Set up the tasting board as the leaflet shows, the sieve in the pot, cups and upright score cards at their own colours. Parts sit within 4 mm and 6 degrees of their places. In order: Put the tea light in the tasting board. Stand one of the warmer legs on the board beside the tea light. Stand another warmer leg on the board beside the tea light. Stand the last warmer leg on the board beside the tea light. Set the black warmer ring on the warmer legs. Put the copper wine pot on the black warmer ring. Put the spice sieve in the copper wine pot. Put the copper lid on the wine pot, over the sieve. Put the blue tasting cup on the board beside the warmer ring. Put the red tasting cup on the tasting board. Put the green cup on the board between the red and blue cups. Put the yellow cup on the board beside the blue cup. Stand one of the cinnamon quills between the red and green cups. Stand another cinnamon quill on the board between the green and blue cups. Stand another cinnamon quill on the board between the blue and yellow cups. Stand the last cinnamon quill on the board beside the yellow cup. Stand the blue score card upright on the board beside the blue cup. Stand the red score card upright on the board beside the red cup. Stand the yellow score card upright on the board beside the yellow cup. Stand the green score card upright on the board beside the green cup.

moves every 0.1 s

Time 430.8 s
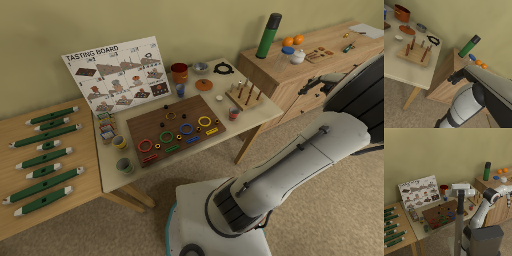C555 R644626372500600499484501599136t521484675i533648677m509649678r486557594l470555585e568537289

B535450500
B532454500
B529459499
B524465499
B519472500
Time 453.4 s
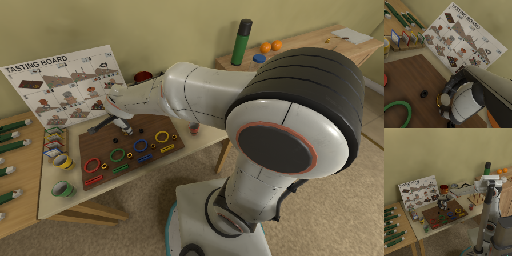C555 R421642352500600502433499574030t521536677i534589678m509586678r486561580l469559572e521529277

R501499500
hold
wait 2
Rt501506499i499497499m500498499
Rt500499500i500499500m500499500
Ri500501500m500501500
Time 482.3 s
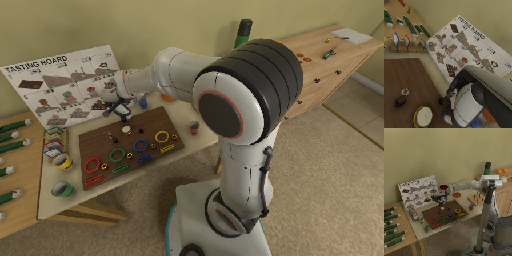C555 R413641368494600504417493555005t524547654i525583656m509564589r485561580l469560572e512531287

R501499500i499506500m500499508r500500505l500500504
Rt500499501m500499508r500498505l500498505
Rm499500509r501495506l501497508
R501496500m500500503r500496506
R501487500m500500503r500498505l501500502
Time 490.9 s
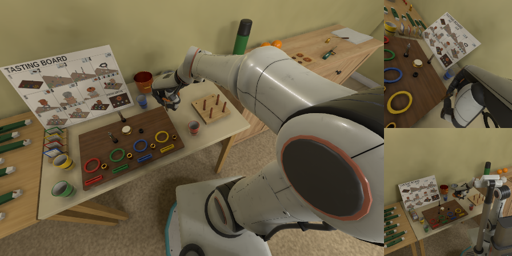C555 R465629370497600503417496555000t524551654i526580656m509564589r486561580l469559572e532528265

R456504470500500502500
R455504470501500502500
R458505471
R462507473
R470509479500499502500
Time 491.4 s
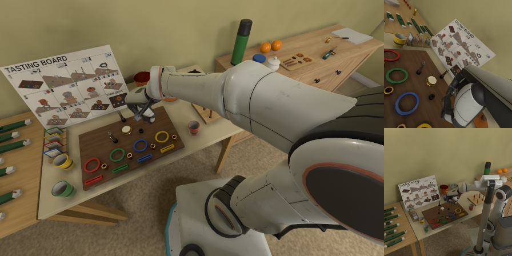C555 R442632355497600504417495555000t524551654i526580656m509564589r486561580l469559572e534528265

R483511488
R494510496
R499507499
R500503500
hold
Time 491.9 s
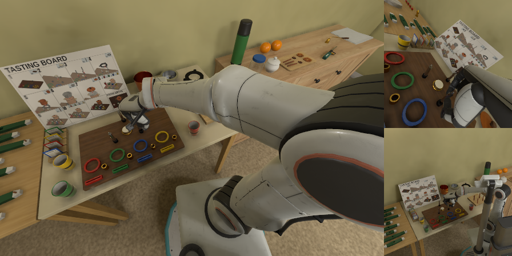C555 R437637352495600504416494554000t524551654i526580656m509564589r486561580l469559572e533528267

hold
hold
hold
hold
R502499501
hold
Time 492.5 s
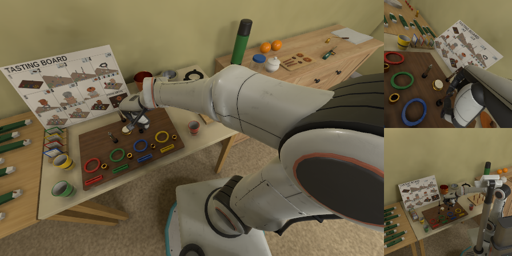C555 R437637352495600504416493554000t524551654i526580656m509564589r486561580l469559572e533528267

hold
hold
R501500500
R501501500
R501503500499501500500
R501504500
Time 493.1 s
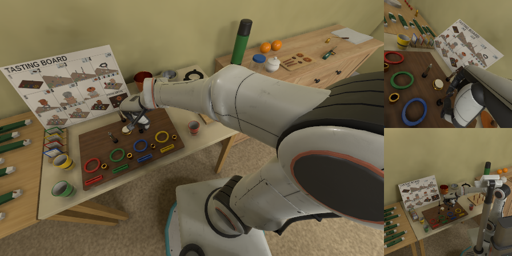C555 R437637352495600504417494555000t524551654i526580656m509564589r486561580l469559572e532528267

R501505500
R501505500
R501505500
R501505500
R502504499
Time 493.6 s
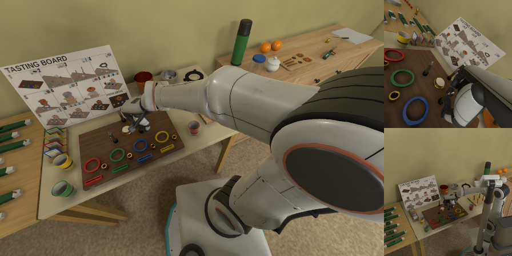C555 R437641352495600503417494555000t524551654i526580656m509564589r486561580l469559572e531528269

R501501499
hold
R501500500t502505499
hold
Rt501502499i500498499
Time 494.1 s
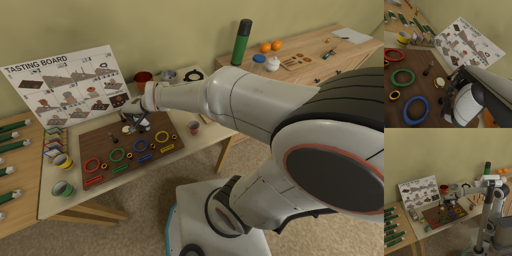C555 R437641352495600503417494555000t525551654i526580656m509564589r486561580l469559572e531528269

Rt499500500i500500501
R500500500t499499500i500501500
Rt500498500i500502500
Rt500498499i500502499
Rt500497500i500503500
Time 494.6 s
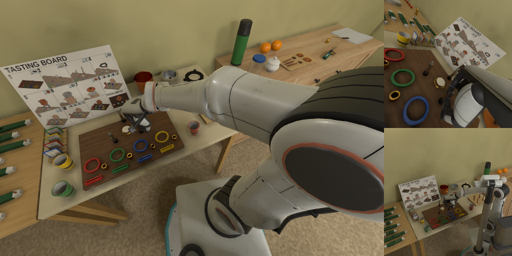C555 R437641352495600503417494555004t524548654i526582656m509564589r486561580l469559572e531528269

Rt500495500i499506500m500498507r500500504l500500503
Rm500497510r500499506l501497507
Rt500499500m500498511r500495507l500498505
Rm499500508r500497507l501498507
R501493500t500501501m499501506r500501505l501499506
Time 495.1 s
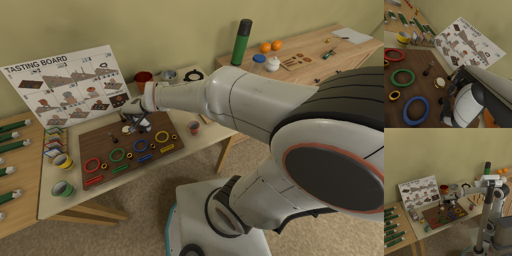C555 R437641352495600503417494555009t524545654i525588656m509561603r486557589l469556581e531528269

R502484501r500501505l501498504
R509482510500502500500t500496500i499504500l500499502
R518488525500505500500t500496500
R524495536499507500500r500499501l501500501
R528501541499507499500
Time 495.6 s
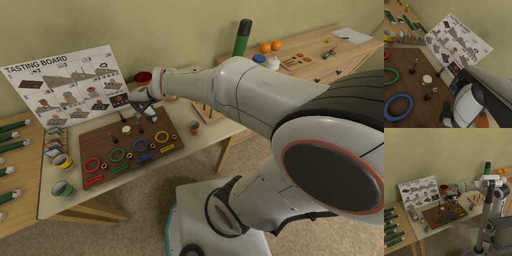C555 R445635364495600503421494561015t524541655i524592657m508562605r486558593l470555585e531528268

R530504543500508499500
R530505543500508499500
R530505542500508499500
R530505542500509499500
R530505542501509499500
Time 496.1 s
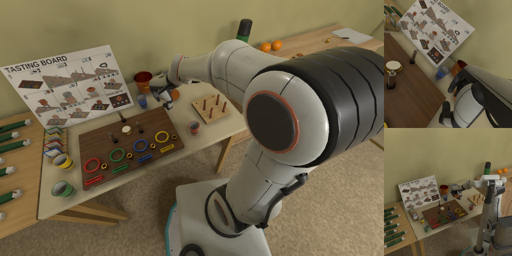C555 R459637385496600501431496572015t524541655i524592657m508562605r486557594l470555585e526528279

R530505542501508498500
R530505542500508498500
R529504542500508499500
R530504543501508499500
R529504542501509498500
